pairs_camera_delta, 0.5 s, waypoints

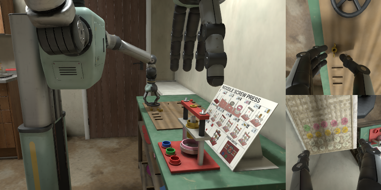R 81 -42 313, 0 98 22, -1 -22 97, 126, tips 0 -75 145, 23 74 147, 0 74 147, -23 74 147. L 60 58 1556, 0 98 22, 100 0 2, 32, tips 0 26 145, 23 -24 147, 0 -24 147, -23 -24 147. Base. Camera 469, -1 -98 -22

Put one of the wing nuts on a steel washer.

L: position x=+3 y=+13 z=+3 rotation rx=-0.1 ry=-7.7 rz=-1.7 grip=+1 thumb thumb_x=+0 thumb_y=-1 thumb_z=+0 index index_x=+0 index_y=+0 index_z=+0 middle middle_x=+0 middle_y=+0 middle_z=+0 ring ring_x=+0 ring_y=+0 ring_z=+0 | base forward=+0 left=+0 turn_left=+0.0
